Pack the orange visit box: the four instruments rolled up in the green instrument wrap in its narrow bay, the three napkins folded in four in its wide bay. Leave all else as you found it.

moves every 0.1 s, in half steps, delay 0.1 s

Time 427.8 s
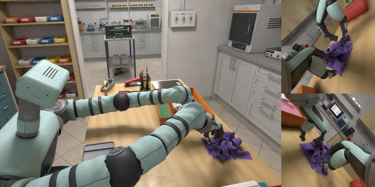C525 R567617398517598508591481538017t513524605i518554605m503554605e486581332 L570623420518598491413520545032t513483604i518438605m504438605e472601455

hold
hold
R494502499 L496502498
R496506498500498500500 L496506498
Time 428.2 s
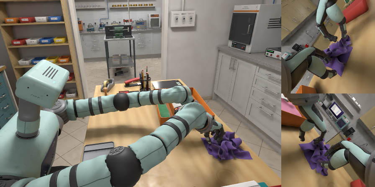C525 R568617398517598508591481538017t513524605i518555605m503554605e486581333 L569623420518598491413520545032t513483604i518438605m504438605e472601455

R498512497 L499510498
R499516498 L501514497
R499520498499500498500 L501516497497500499500
R496520498 L501516497
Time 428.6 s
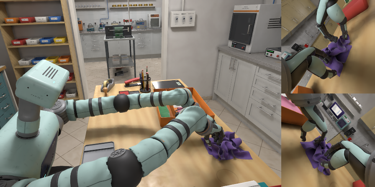C525 R568620398517598508590481538018t513524605i518555605m503554605e487583332 L571627420518598491413521545032t513483604i518438605m504438605e473602453

R496514498 L499512498
R496508498 L496506498
L494502499
hold
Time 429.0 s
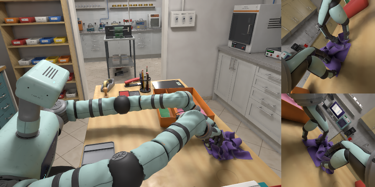C525 R568624398518598507590481539018t513524605i518555605m503554605e487585332 L571629419519598490413521545032t513483604i518438605m504438605e473603452

R497498499 Lt500501500
hold
hold
Rt500504500i500498500m500497500
Rt500507500i500496500m500495500 Lt500502501
